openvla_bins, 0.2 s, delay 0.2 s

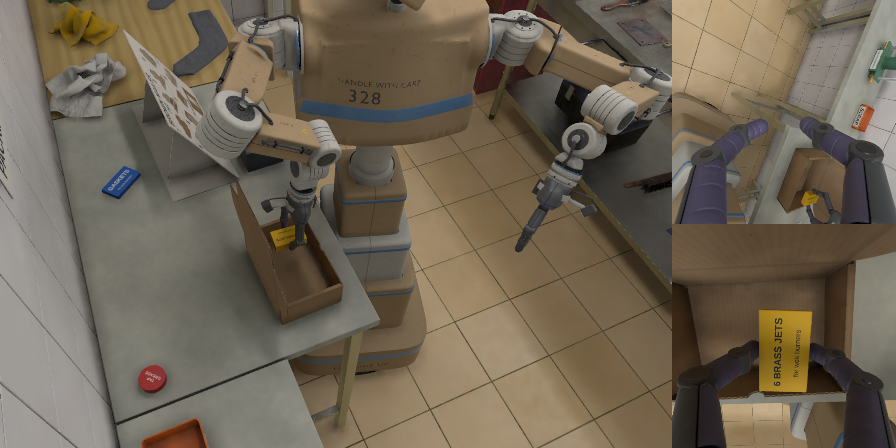R -112 28 1321, -24 64 73, -35 -76 54, 41, tips 0 -29 146, 0 29 146. L 390 40 1158, -38 85 36, -47 16 -87, 30, tips 0 23 146, 0 -23 146. Base. Camera 1189, 5 -60 -80

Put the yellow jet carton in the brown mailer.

126 144 146 128 125 122 53 128 128 128 128 128 128 128 128 128 128 128 128 62 128 128 128 128 128 128 128 128 128
